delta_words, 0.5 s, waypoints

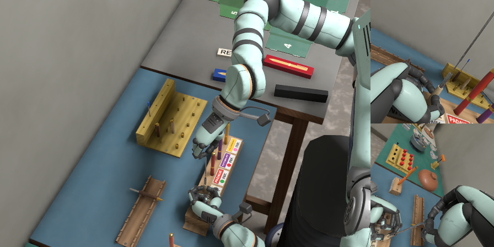R 42 937 649, -8 100 0, -79 -7 -62, 0, tips 14 31 90, 16 44 92, 6 37 54. L 46 1087 655, 7 23 97, 100 -2 -6, 0, tips 15 -30 90, 16 -48 91, 5 -37 54. Base. Camera 1999, 0 78 62, 100 0 0

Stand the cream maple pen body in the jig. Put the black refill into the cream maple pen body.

R down 16 away 1 open 1t500504498i500496498m500500500 L right 0t500496498i500503498m500500500 B500500500
